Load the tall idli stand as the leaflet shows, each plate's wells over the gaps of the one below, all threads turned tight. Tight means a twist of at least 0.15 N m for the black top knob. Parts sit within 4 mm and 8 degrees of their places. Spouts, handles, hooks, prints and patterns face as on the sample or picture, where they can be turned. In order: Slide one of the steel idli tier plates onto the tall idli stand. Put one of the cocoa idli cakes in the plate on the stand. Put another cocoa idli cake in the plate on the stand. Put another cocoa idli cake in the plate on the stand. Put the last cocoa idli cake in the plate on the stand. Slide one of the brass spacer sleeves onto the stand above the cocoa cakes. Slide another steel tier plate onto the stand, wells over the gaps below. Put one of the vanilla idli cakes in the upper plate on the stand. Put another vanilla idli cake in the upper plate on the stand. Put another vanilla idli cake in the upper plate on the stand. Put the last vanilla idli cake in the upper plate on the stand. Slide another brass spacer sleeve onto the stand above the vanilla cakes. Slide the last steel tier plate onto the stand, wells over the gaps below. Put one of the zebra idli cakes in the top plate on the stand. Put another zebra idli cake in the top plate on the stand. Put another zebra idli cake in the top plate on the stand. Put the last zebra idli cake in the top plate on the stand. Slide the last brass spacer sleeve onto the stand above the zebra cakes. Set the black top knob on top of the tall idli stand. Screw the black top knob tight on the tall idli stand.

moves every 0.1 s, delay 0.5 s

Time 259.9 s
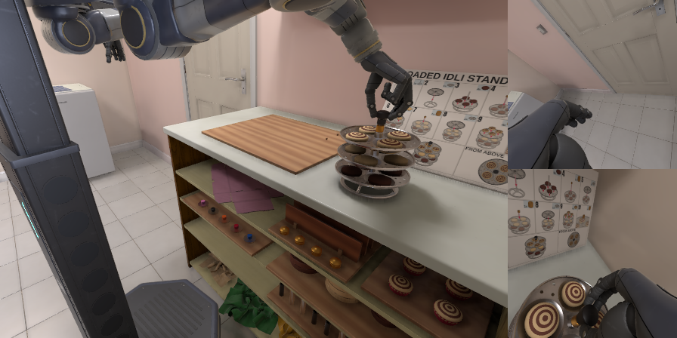C526 R578539402500600501594500465022t514528624i524565625m507565625r490543556l478542551e516480341 L358516546500600500499500400096t515512623i521394624m504394625r487393622l472396602e426480505

R499499499500502501500
hold
hold
R499499500500498500500t503510497i499495499m499496498
R499499500500496500500t501502500i500499500m500499500
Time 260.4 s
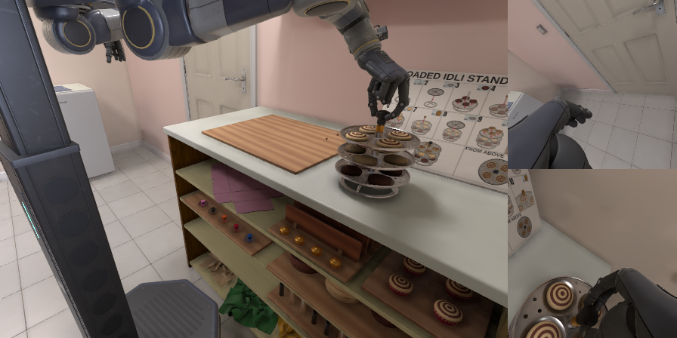C526 R578539402501600500559499419022t514528624i524565625m507565625r490543556l478542551e525480355 L358516546500600500499500400096t515512623i521394624m504394625r487393622l472396602e426480505

R499499500500492500500t500499500i500501500m500501500
R499499500500486500500t500498500i500502500m501503500
R499499499500477500500t500497500i500503500m500504500e491496484
R499499499500469500500i500503500m500503500
R499499499500459500500i500502500e479501466
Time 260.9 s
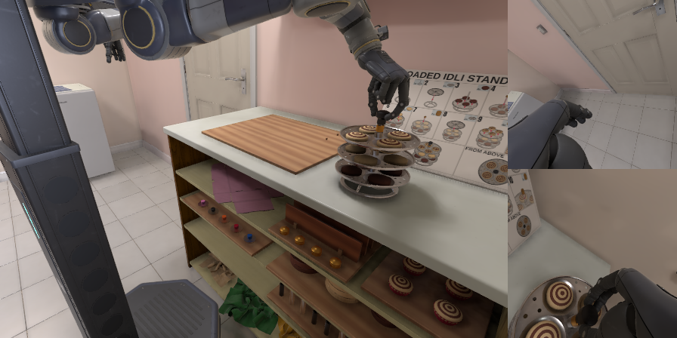C526 R578539402500600500560500420022t515528624i524566625m506565625r490543556l478542551e525480355 L358516546500600500499500400096t515512623i521394624m504394625r487393622l472396602e426480505

R498499499501452500500t500498500m500502500r500498503l500500502
R498499499501451500500i500501500m500502500r500498506l501498505e474510465
R499499499501453500500r500499504l500499503e476506472
R499499499501456499500i500501500r500500502l501498505
R499499499501458499500r500500502
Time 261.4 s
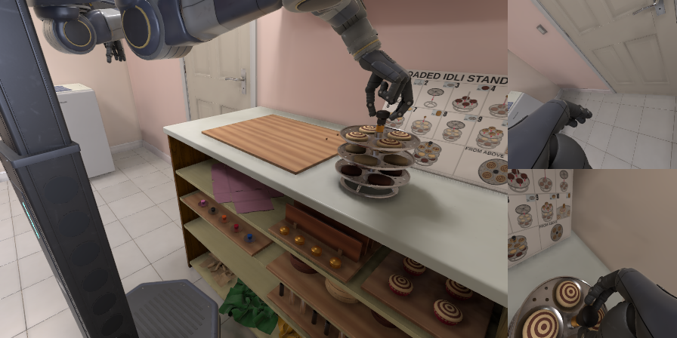C526 R578539403500600500588500452030t515524624i524570625m506569625r490543556l478542551e520479347 L358516546500600500499500400096t515512623i521394624m504394625r487393622l472396602e426480505

R499499500500459500500e495525492
R499499499500460500500r500500502l500500502
R499500499500460500500r500500502e507522504
R499500499500457500500r500500502e515517513
R499499500500453499500r500500502
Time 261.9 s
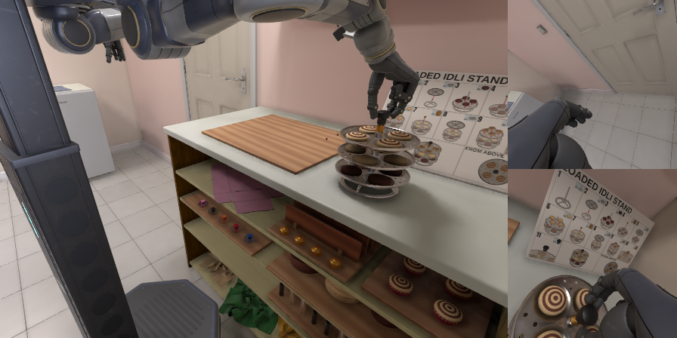C526 R578539402500600500593500537033t515523624i524571625m506571625r490541561l478540557e507484329 L358516546500600500499500400096t515512623i521394624m504394625r487393622l472396602e426480505

R499499500500450499500r500500502e528511530
R499499500500448500500
R498499500500451500500
R498499500500458500500e525492541
R499498500500467499500
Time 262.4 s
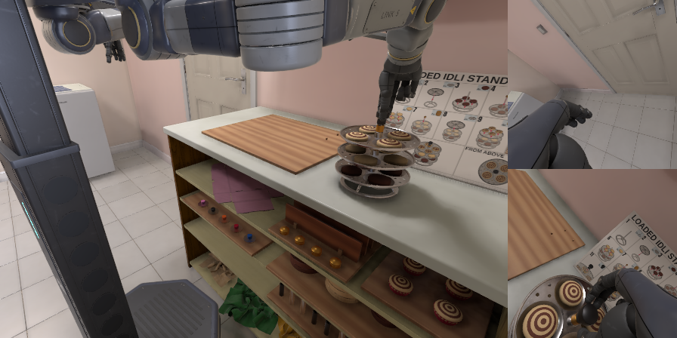C526 R578539402499600500548501588033t515522624i524571625m506571625r490541564l478539559e509496330 L358516546500600500499500400096t515512623i521394624m504394625r487393622l472396602e426480505

R499499499499478499500
R498499499499488500500
hold
hold
hold
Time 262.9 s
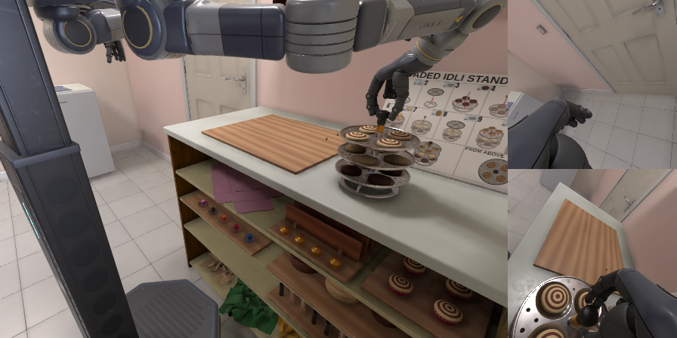C526 R578539402499600501455499589033t515522624i524571625m506571625r490540566l478539559e524498349 L358516546500600500499500400096t515512623i521394624m504394625r487393622l472396602e426480505

hold
R499500501t500504500i500496500m500495500
hold
Rt500504500i500496500m500495500
Rt500503500i500496500m500495500
Rt500503500i500495500m499500500
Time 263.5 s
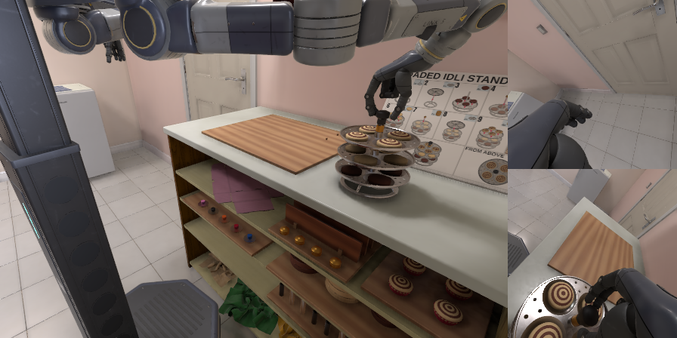C526 R578539402499600500442500581033t515522624i524571625m506571625r490540566l478539559e527496356 L358516546500600500499500400096t515512623i521394624m504394625r487393622l472396602e426480505

Rt500501500i500499500m500499500
R498500500500505500500t501508498i499497499m500496498r500500498l501500499
R499501500500511500500t501512497i499496498m500493497r500500497l501500497
R499501499500521499500m500495498r500500497e490504477
R498501499500531499500t502512497i499494498m500494498r500500497l501500497
R498501499500542500500t502514497i499493499m500493498r500500497e474508459
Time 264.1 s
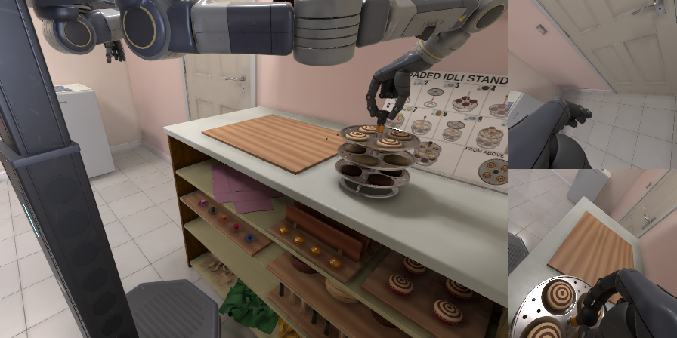C526 R578539403499600500442500581024t515526624i524566626m506566626r490540566l478539559e527496356 L358516546500600500499500400096t515512623i521394624m504394625r487393622l472396602e426480505

R499501499500550500500t502515496i499492499m499492498r500500497l500500498
R498501499500552500500t502516495i499492498r500500497l500500498e469496462
R498501500501551499500l500500498e472481469
R499501500501547499500m500492497r500501497l500501498
R499501500500542500500e487468490
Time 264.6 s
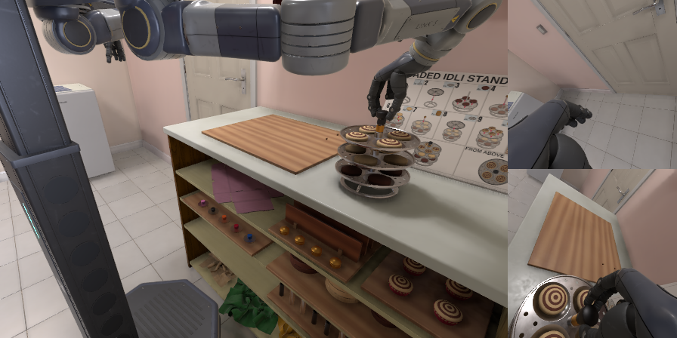C526 R578539402500600499477501597022t514528624i524565625m506565625r490540562l479539556e522498346 L358516546500600500499500400096t515512623i521394624m504394625r487393622l472396602e426480505

R499501500500539500500
R498501500500538500500r500501499l500501499e498461506
R498501500500537500500e504474510
R498501500500538500500e512500511
R499501500500544500500t504516496r499501499l500501499e522510519
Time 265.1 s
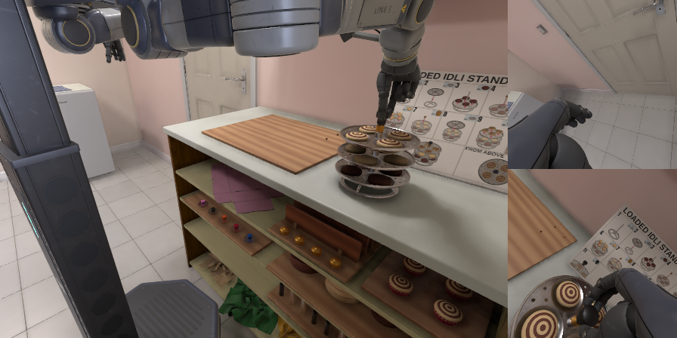C526 R578539402500600500558500582021t514528624i524565625m506564625r490540558l479540553e507493328 L358516546500600500499500400096t515512623i521394624m504394625r487393622l472396602e426480505

R499501500499550501500
R499501500499553501500
R499501501499552500500e530494544
R499501501499546500500
R499501501499536500500
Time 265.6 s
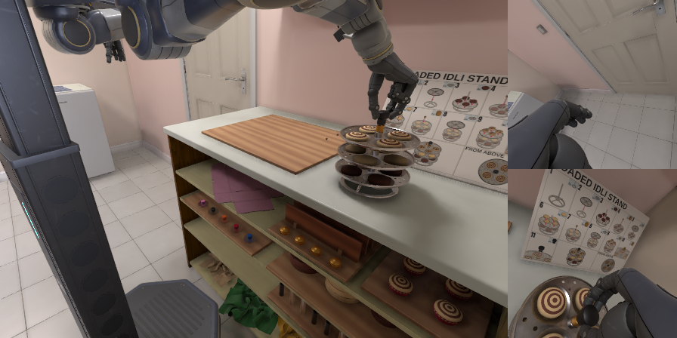C526 R578539403500600501597500523021t513528624i524565625m506565625r490542557l478541552e507480331 L358516546500600500499500400096t515512623i521394624m504394625r487393622l472396602e426480505

R499500500499525501500
R499499500500515501500
R499499500500507500500
hold
hold
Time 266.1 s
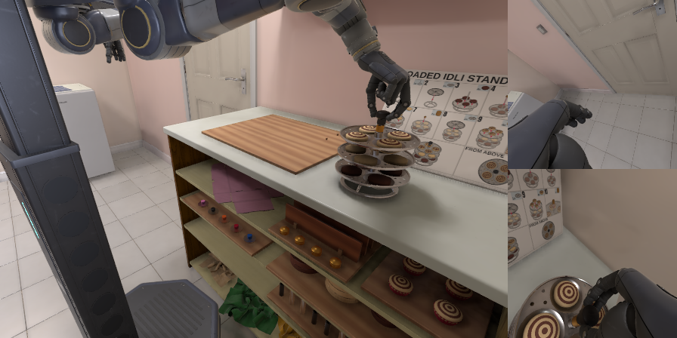C526 R578539403501600501573500432021t514528624i524565625m506564625r490542556l478542551e522479349 L358517546500600500499500400096t515512623i521394624m504394625r487393622l472396602e426480505

hold
R499499500500498501500t503510498i499495499m500495499
R499499500500495500500t501503500i500499500m500499500
R499500500500492500500t500499500i500501500m500501500e497496495
R499500500500487500500t500498500i500502500m500502500
R499499500500478500500t500497500i500503500m500503500
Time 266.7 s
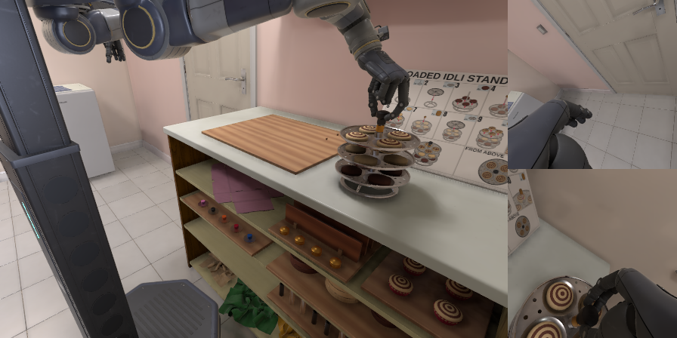C526 R578539403501600500558500419021t514528624i524565625m506564625r490542556l478542551e525480355 L358516546500600500499500400096t515512623i521394624m504394625r487393622l472396602e426480505

R499499500500468500500t500496500i500503500m500504500e485497474
R499499499500458500500t500498500
R498499498500452500500t500499500m500503500r500500501l500500501e474506461
R498499499501452500500t500499500i500501500r500500503l500498504
R499499499501453500500i500501500r500499504l500499503e476509471
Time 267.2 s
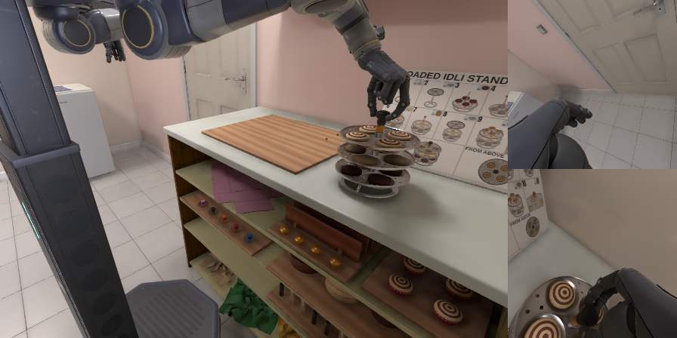C526 R578539403500600500568500427025t514526624i524567625m506566625r490542556l478542551e524479353 L358516546500600500499500400096t515512623i521394624m504394625r487393622l472396602e426480505

R499499499501456500500t501499500i500501500r500498506l501498505
R500498499501460499500r500500504l500500503e487516485
R500499500501461499500r500500504l500500502
R499499499500460500500l501500502
R499499499500460500500r500500502e506523504 Le500499500
